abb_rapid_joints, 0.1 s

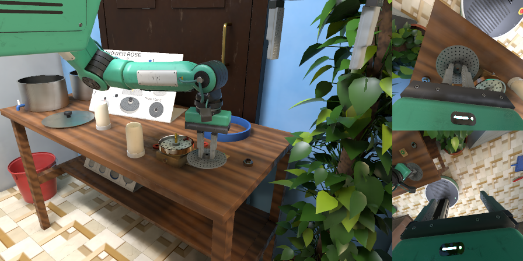R joints -21 128 9 142 -79 53 -121, 357 -322 1118, 1 -1 -100, 0 -100 1, 110. L joints 38 10 -74 95 -141 96 104, 432 -56 827, 0 0 -100, -49 87 0, 21. Torso joints 762. Camera -37 -487 1167, 65 65 -39, 71 -70 1
T_ROB_R: MoveAbsJ [-21.4,128.1,9.5,142.1,-79.2,53.2,-120.8], vmax, fine, tool0;
T_ROB_R: g_MoveTo 110.0;
T_ROB_L: MoveAbsJ [38.2,9.6,-74.2,94.8,-140.6,96.1,103.9], vmax, fine, tool0;
T_ROB_L: g_MoveTo 20.6;
Set_torso [761.8];

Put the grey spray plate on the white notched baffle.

T_ROB_R: MoveAbsJ [-21.5,128.2,9.6,142.1,-79.1,53.2,-120.7], vmax, fine, tool0;
T_ROB_L: MoveAbsJ [41.4,17.0,-74.2,102.6,-135.2,97.6,105.0], vmax, fine, tool0;
T_ROB_L: g_MoveTo 0.0;
